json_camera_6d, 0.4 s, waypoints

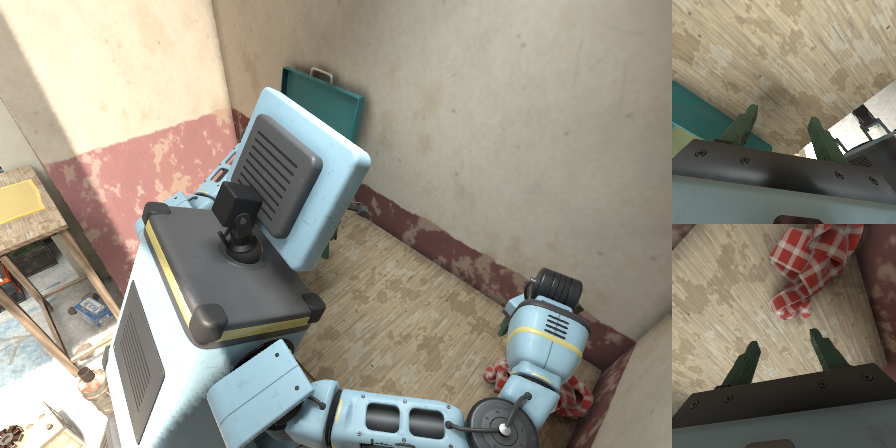R 417 282 825, -2 74 67, 42 62 -67, 70. L -19 59 1013, -3 75 67, -28 63 -72, 71. Base. Camera 924, 2 -75 -66
{"right": {"position": [0.417, 0.282, 0.825], "rotation": [0.908, -0.266, 0.325, 0.419, 0.616, -0.667], "gripper": 0.070}, "left": {"position": [-0.019, 0.059, 1.013], "rotation": [0.961, 0.205, -0.188, -0.277, 0.634, -0.722], "gripper": 0.071}, "base": [0.000, 0.000, 0.000]}

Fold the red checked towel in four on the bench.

{"right": {"position": [0.417, 0.281, 0.825], "rotation": [0.908, -0.266, 0.325, 0.419, 0.615, -0.668], "gripper": 0.070}, "left": {"position": [-0.019, 0.059, 1.014], "rotation": [0.961, 0.204, -0.189, -0.277, 0.633, -0.723], "gripper": 0.071}, "base": [0.003, -0.011, -0.005]}
